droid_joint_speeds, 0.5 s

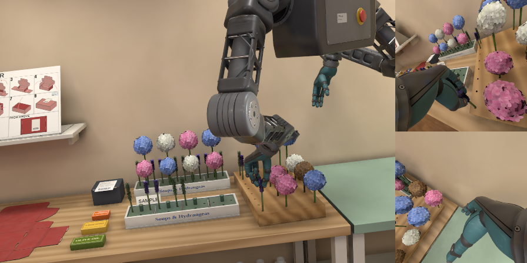R joints -37 20 39 136 49 -96 31, 249 -395 340, -25 49 -83, 77 -43 -48, 96, tips 15 -12 123, 21 106 124, 4 106 125, -13 107 122. L joints -21 41 -61 121 -38 -64 79, 182 109 146, 0 -1 -100, -100 5 0, 8, tips 15 -33 124, 24 -57 125, 6 -55 125, -10 -41 64. Torso joints 763. Base. Camera -634 1067 617, 74 -64 -21, -67 -74 -11

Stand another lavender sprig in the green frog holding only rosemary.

[0.00, 0.00, 0.00, 0.00, 0.00, 0.00, 0.00, 0.00, 0.000, 0.000, 0.000, 0.000, 0.000, 0.000, 0.000, 0.000, 0.000, 0.000, 0.000, 0.000, -0.02, 0.09, 0.05, 0.32, 0.11, -0.19, -0.17, 1.00, 0.000, 0.000, 0.000, 0.000, 0.000, 0.000, 0.000, 0.000, 0.000, 0.000, 0.000, 0.000, 0.001, 0.000, 0.000, 0.000]
